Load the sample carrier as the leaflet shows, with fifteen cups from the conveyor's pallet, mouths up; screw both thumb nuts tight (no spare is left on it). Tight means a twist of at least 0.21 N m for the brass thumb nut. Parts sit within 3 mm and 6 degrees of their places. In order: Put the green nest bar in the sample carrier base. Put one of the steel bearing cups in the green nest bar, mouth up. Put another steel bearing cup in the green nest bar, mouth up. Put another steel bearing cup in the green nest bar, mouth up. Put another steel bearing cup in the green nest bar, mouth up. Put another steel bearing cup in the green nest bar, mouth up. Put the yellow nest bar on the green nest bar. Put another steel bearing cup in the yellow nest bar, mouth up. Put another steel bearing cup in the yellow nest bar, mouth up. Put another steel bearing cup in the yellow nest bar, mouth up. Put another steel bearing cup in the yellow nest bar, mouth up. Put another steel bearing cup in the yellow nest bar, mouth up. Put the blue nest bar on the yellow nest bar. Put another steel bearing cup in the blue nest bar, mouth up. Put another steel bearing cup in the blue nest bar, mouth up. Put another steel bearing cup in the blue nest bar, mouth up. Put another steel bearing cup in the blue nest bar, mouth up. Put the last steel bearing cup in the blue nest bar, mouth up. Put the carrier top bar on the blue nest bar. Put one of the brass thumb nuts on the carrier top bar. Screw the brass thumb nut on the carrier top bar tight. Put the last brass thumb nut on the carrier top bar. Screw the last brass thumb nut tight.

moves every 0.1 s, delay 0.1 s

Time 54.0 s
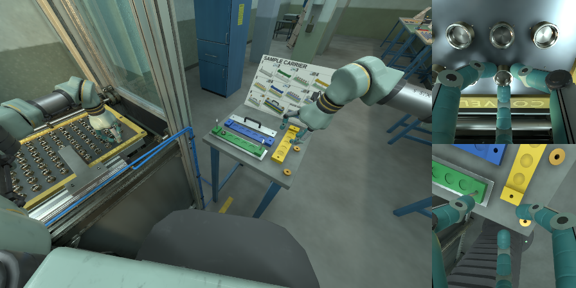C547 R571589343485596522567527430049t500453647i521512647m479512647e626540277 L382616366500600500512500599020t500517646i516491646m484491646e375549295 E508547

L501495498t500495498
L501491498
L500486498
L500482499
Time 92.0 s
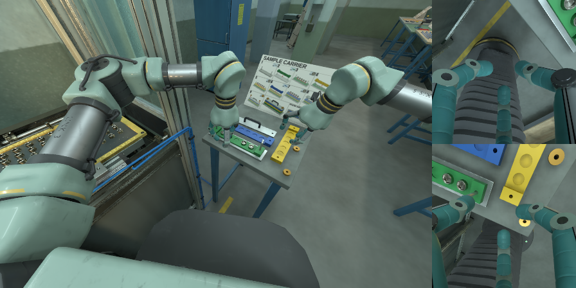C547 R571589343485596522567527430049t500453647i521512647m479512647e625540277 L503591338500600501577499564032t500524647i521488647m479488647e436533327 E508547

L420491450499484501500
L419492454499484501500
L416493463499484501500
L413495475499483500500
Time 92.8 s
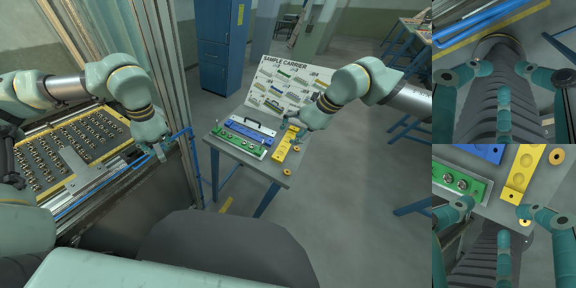C547 R571589344485596522567527430049t500453647i521512647m479512647e626540277 L450587323501600500549499587032t500524647i521488647m479488647e385535305 E508547

L420500543500484501500
L420501545500485501500
L421505546500486501500
L422510547501487501500
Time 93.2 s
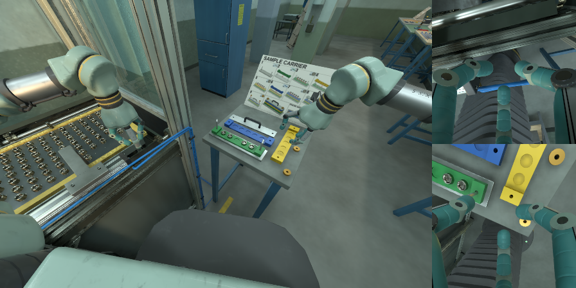C547 R571589344485596522567527430049t500453647i521512647m479512647e626540277 L424588337501600499533500594032t500524647i521488647m479488647e372537291 E508547

L425518548501489501500
L427525549501491501500
L430531550501493501500
L432533549501494501500
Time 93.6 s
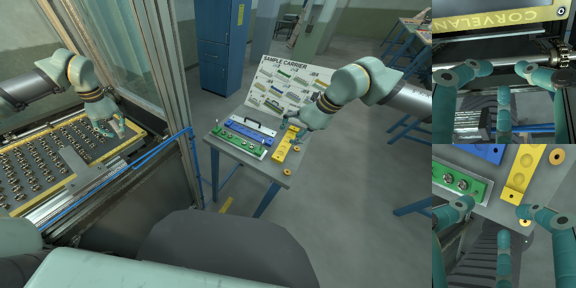C547 R571589344485596522567527430049t500453647i521512647m479512647e626540277 L400594352501600499521501598032t500524647i521488647m479488647e370539288 E508547

L436532547501494501500
L441531544501495502500
L451526537501496502500
L462520529501497502500
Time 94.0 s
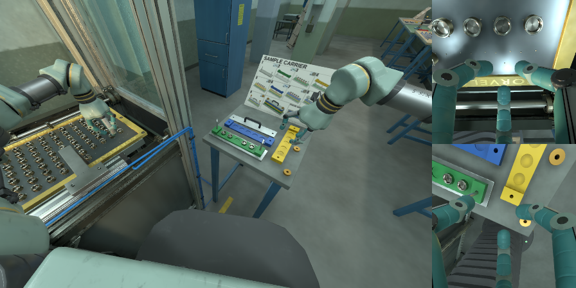C547 R571589344485596522567527430049t500453647i521512647m479512647e626540277 L379604367501600499515501599032t500524647i521488647m479488647e375543295 E508547

L476512518
L489506509501499501500
hold
hold
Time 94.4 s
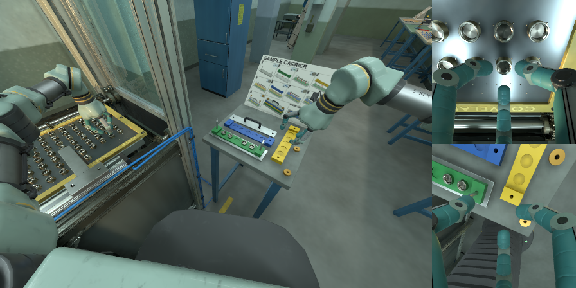C547 R571589343485596522567527430049t500453647i521512647m479512647e626540277 L371609373501600499512501599032t500524647i521488647m479488647e383546303 E508547

hold
hold
hold
hold
hold
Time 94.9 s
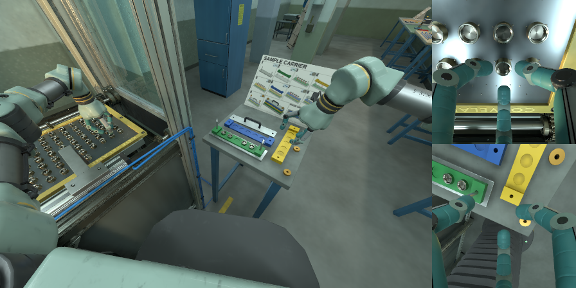C547 R571589343485596522567527430049t500453647i521512647m479512647e626540277 L371609374500600500512500599032t500524647i521488647m479488647e383546304 E508547

hold
L502501497
L503505496
L503511495501499500500
L503514495
